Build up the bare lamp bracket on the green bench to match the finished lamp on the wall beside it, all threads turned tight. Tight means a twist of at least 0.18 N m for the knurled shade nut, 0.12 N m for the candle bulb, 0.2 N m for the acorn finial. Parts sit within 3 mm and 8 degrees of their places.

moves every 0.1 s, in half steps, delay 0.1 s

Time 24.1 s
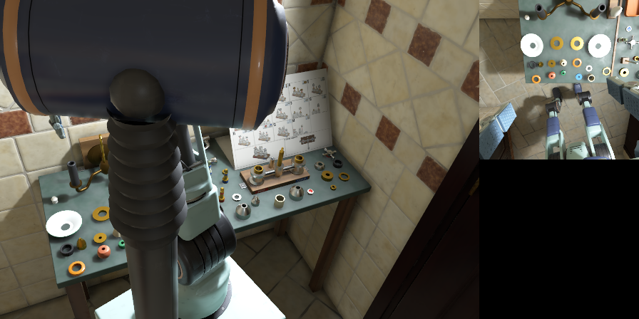C541 R429658452500600499577500564138e476557383

hold
B500499500
B501495500
B502489500
B503483500
B504479500
B504475500
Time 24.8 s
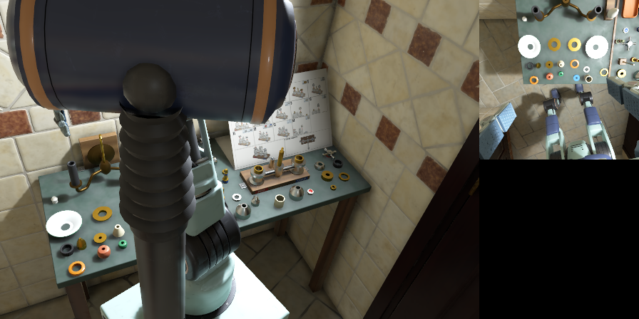C541 R432658456500600499577500564138e480557388

B505471500
B505467500
B506465501
B506464501
B506464500
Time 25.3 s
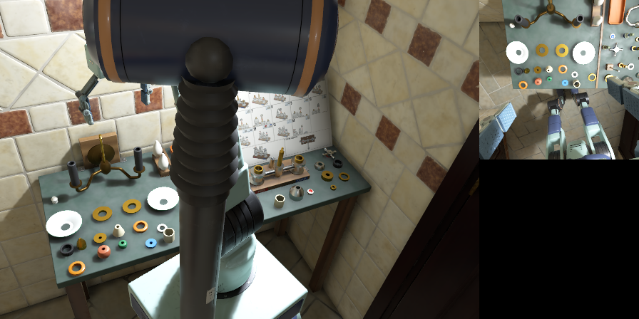C541 R444658469500600499577500564138e491557402

B506463500
B506464500
B506466500
B506469500
B505472500
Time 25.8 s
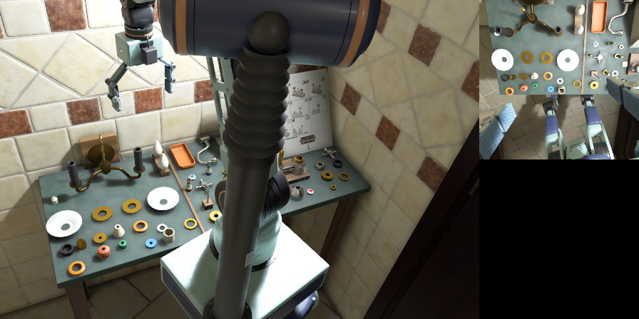C541 R456658483500600499577500564138e504557417

B504475500
B503480500
B503486500
B502491500
B501495500
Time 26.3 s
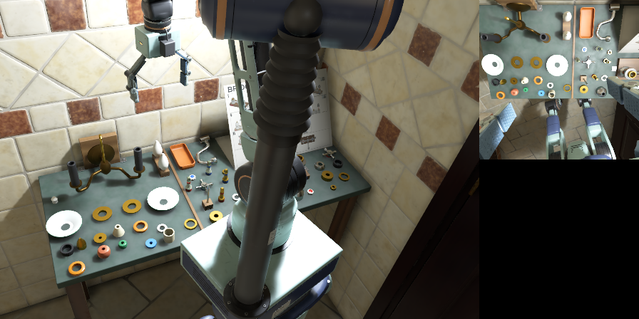C541 R463658492500600499577500564138e510557424

hold
hold
hold
hold
E501500
